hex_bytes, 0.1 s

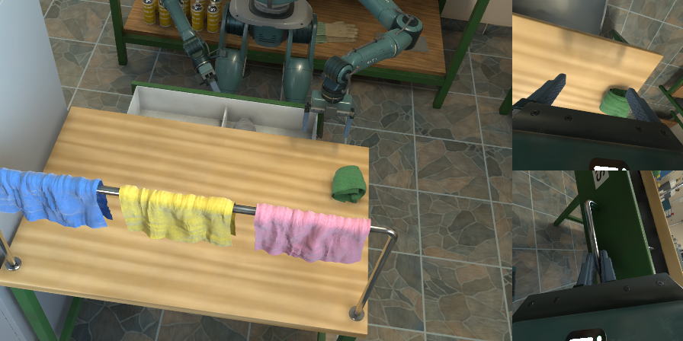R -19 1514 1484, 49 46 -74, -6 -83 -56, 12. L 295 1299 1166, -2 98 -18, 99 0 -12, 110. Base. Camera 2210, 6 79 61, 100 -7 0

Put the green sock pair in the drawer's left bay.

800800800800800800FF776D8938268027D5800000800800800
